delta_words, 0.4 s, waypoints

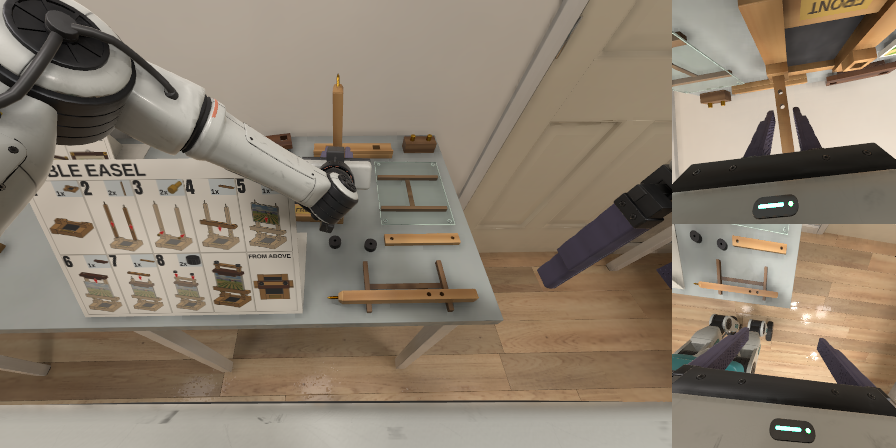R 308 278 134, 0 100 0, 100 0 0, 128. L 4 418 509, 4 41 91, -100 0 4, 34. Base. Head 0 54. Camera 541, 0 81 59, 100 0 0

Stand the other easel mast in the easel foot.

L right 2 up 23 near 41 tipnear 2 ccw 2 tipright 1
